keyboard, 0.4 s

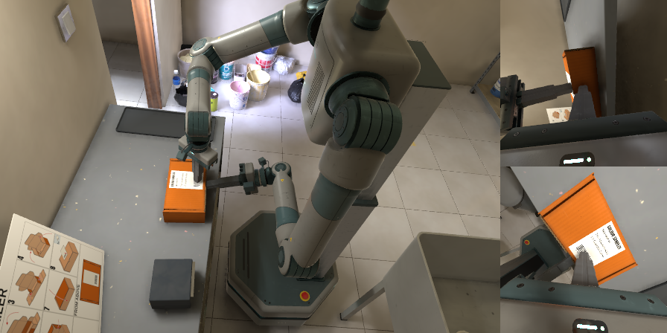R -77 932 711, -1 100 0, -79 -1 61, 0. L -32 966 711, -96 27 -5, 27 96 1, 0. Base. Camera 1012, 9 76 64, 99 -12 0

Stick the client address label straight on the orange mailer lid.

R> d1
